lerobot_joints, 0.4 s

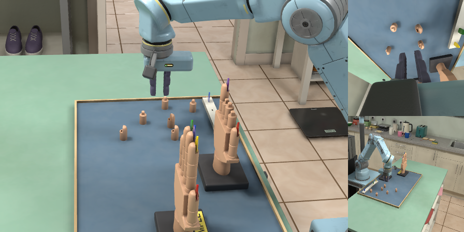R joints 17 30 -23 80 -13 87 28, 527 -283 118, 0 1 -100, -100 6 0, 17. Torso joints 407. Camera 676 782 688, -15 -85 -51, -99 15 5
{"j1.pos": 17.0, "j2.pos": 30.0, "j3.pos": -22.7, "j4.pos": 79.9, "j5.pos": -13.4, "j6.pos": 86.6, "j7.pos": 27.6, "grip.pos": 24, "t1.pos": 407.1}

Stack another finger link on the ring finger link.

{"j1.pos": 20.2, "j2.pos": 37.5, "j3.pos": -22.0, "j4.pos": 74.1, "j5.pos": -10.5, "j6.pos": 84.8, "j7.pos": 27.0, "grip.pos": 24, "t1.pos": 407.1}
